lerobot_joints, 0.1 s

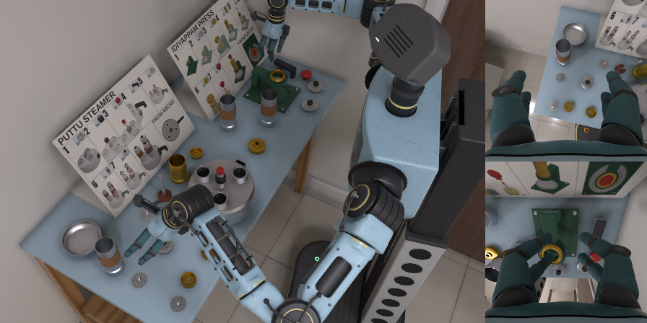R joints 40 80 -41 87 84 -85 107, 449 -512 916, 7 2 -100, -24 -97 -4, 38, tips 18 -27 131, 19 27 131, -19 27 131, -19 -27 131. L joints 40 63 -28 113 56 -81 122, 555 321 1012, 58 -2 -81, -4 -100 0, 112, tips 19 66 131, 19 -66 131, -19 -66 131, -19 66 131. Torso joints 693. Base. Camera 187 820 2022, 16 -59 -79, -96 -26 0
{"right_j1.pos": 39.7, "right_j2.pos": 80.5, "right_j3.pos": -40.7, "right_j4.pos": 86.6, "right_j5.pos": 83.9, "right_j6.pos": -84.9, "right_j7.pos": 106.8, "right_grip.pos": 34, "right_thumb_x.pos": 18.5, "right_thumb_y.pos": -27.3, "right_thumb_z.pos": 131.4, "right_index_x.pos": 18.6, "right_index_y.pos": 27.3, "right_index_z.pos": 131.3, "right_middle_x.pos": -18.6, "right_middle_y.pos": 27.2, "right_middle_z.pos": 131.2, "right_ring_x.pos": -18.6, "right_ring_y.pos": -27.3, "right_ring_z.pos": 130.8, "left_j1.pos": 39.5, "left_j2.pos": 62.6, "left_j3.pos": -28.3, "left_j4.pos": 113.3, "left_j5.pos": 56.3, "left_j6.pos": -80.9, "left_j7.pos": 122.0, "left_grip.pos": 100, "left_thumb_x.pos": 18.6, "left_thumb_y.pos": 66.1, "left_thumb_z.pos": 131.1, "left_index_x.pos": 18.6, "left_index_y.pos": -66.1, "left_index_z.pos": 131.0, "left_middle_x.pos": -18.6, "left_middle_y.pos": -66.1, "left_middle_z.pos": 131.0, "left_ring_x.pos": -18.6, "left_ring_y.pos": 66.0, "left_ring_z.pos": 131.1, "t1.pos": 692.6, "forward.pos": 0.0, "left.pos": 0.0, "turn_left.pos": 0.0}

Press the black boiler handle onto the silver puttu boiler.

{"right_j1.pos": 37.3, "right_j2.pos": 78.1, "right_j3.pos": -42.3, "right_j4.pos": 74.3, "right_j5.pos": 82.1, "right_j6.pos": -82.0, "right_j7.pos": 102.5, "right_grip.pos": 34, "right_thumb_x.pos": 18.5, "right_thumb_y.pos": -27.1, "right_thumb_z.pos": 131.4, "right_index_x.pos": 18.6, "right_index_y.pos": 27.1, "right_index_z.pos": 131.3, "right_middle_x.pos": -18.6, "right_middle_y.pos": 27.7, "right_middle_z.pos": 130.7, "right_ring_x.pos": -18.6, "right_ring_y.pos": -27.1, "right_ring_z.pos": 130.8, "left_j1.pos": 39.6, "left_j2.pos": 62.5, "left_j3.pos": -28.3, "left_j4.pos": 113.3, "left_j5.pos": 56.2, "left_j6.pos": -80.9, "left_j7.pos": 122.0, "left_grip.pos": 100, "left_thumb_x.pos": 18.6, "left_thumb_y.pos": 66.1, "left_thumb_z.pos": 131.0, "left_index_x.pos": 18.6, "left_index_y.pos": -66.2, "left_index_z.pos": 131.0, "left_middle_x.pos": -18.6, "left_middle_y.pos": -66.2, "left_middle_z.pos": 131.0, "left_ring_x.pos": -18.6, "left_ring_y.pos": 66.2, "left_ring_z.pos": 131.0, "t1.pos": 692.6, "forward.pos": 0.0, "left.pos": 0.0, "turn_left.pos": 0.0}
